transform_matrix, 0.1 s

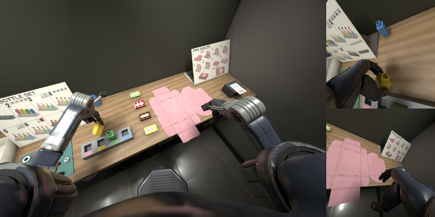R 379 -270 236, -1 0 -100, 98 -21 -1, 68, tips 15 5 125, 24 88 125, 6 89 125, -10 41 66, -21 39 60. L 450 363 110, -25 -19 -95, -54 -79 30, 35, tips 15 -21 124, 24 -71 126, 6 -71 126, -10 -43 56, -22 -42 51. Base. Camera 105 -5 711, 57 -4 -82, -7 -100 0
right matrix: 0.206 0.979 -0.010 0.379 0.979 -0.206 -0.001 -0.270 -0.003 -0.010 -1.000 0.236; gripper: 0.068; thumb: 0.015 0.005 0.125; index: 0.024 0.088 0.125; middle: 0.006 0.089 0.125; ring: -0.010 0.041 0.066; little: -0.021 0.039 0.060
left matrix: 0.805 -0.539 -0.247 0.450 -0.586 -0.788 -0.190 0.363 -0.092 0.298 -0.950 0.110; gripper: 0.035; thumb: 0.015 -0.021 0.124; index: 0.024 -0.071 0.126; middle: 0.006 -0.071 0.126; ring: -0.010 -0.043 0.056; little: -0.022 -0.042 0.051
base: 0.000 0.000 0.000

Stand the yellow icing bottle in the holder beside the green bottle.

right matrix: 0.206 0.979 -0.010 0.379 0.979 -0.206 -0.002 -0.270 -0.003 -0.009 -1.000 0.236; thumb: 0.015 0.006 0.124; index: 0.024 0.089 0.125
left matrix: 0.775 -0.609 -0.169 0.436 -0.630 -0.722 -0.286 0.364 0.052 0.328 -0.943 0.118; gripper: 0.020; thumb: 0.016 -0.037 0.120; index: 0.023 -0.063 0.124; middle: 0.006 -0.062 0.123; little: -0.021 -0.041 0.052
